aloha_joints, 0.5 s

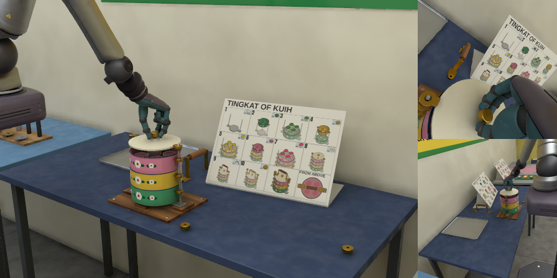R joints 78 39 25 122 109 11 -159, 360 -298 223, -2 -5 -100, 98 -19 -2, 16, tips 16 30 124, 24 61 125, 6 61 125, -10 42 56, -22 42 51. Torso joints 835. Base. Camera -689 -1319 659, 75 59 -30, 61 -79 -1
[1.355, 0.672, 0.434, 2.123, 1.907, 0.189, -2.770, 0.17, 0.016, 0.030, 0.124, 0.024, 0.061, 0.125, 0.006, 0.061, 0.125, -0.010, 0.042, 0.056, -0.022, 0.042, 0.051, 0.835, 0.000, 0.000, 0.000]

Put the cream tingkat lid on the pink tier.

[1.233, 0.703, 0.296, 2.114, 2.013, 0.271, -2.849, 0.02, 0.016, 0.046, 0.119, 0.023, 0.054, 0.123, 0.006, 0.053, 0.122, -0.010, 0.043, 0.056, -0.021, 0.041, 0.051, 0.835, 0.000, 0.000, 0.000]
